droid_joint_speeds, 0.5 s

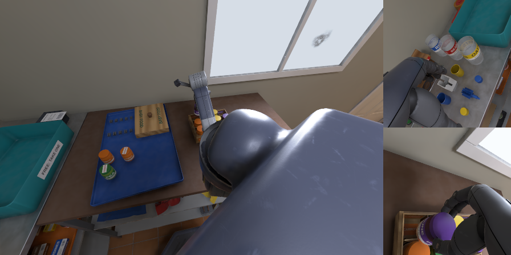R joints 61 41 -18 89 -4 -95 26, 397 -611 170, 0 1 -100, 32 -95 -1, 41, tips 16 18 125, 24 74 125, 6 74 125, -10 43 56, -22 42 51. L joints 78 82 -52 112 74 -98 32, 429 355 347, 0 0 -100, -99 -15 0, 96, tips 15 12 123, 21 -106 124, 4 -106 125, -13 -107 122, -28 -104 102. Torso joints 622. Base. Head -56 47. Camera 78 -66 663, 38 -56 -73, -83 -56 0

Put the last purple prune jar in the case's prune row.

[0.27, 0.21, 0.15, -0.43, -0.02, 0.21, -0.07, 0.72, 0.000, 0.000, 0.000, 0.000, 0.000, 0.000, 0.000, 0.000, 0.000, 0.000, 0.000, 0.000, 0.000, 0.000, 0.000, 0.00, 0.00, 0.00, 0.00, 0.00, 0.00, 0.00, 0.00, 0.000, 0.000, 0.000, 0.000, 0.000, 0.000, 0.000, 0.000, 0.000, 0.000, 0.000, 0.000, 0.000, 0.000, 0.000, 0.001, 0.000, 0.000, 0.000, 0.00, 0.00]
